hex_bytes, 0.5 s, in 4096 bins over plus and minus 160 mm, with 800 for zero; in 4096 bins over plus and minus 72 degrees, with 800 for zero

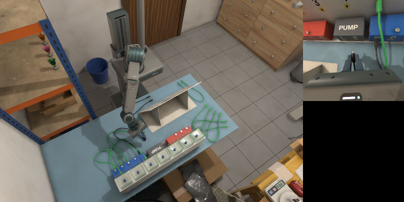R -31 1193 460, 44 85 -30, -75 16 -65, 11. Base. Camera 1266, 2 84 53, 100 -2 0

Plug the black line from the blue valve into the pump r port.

8788599CE7D38288D8FFF800800800
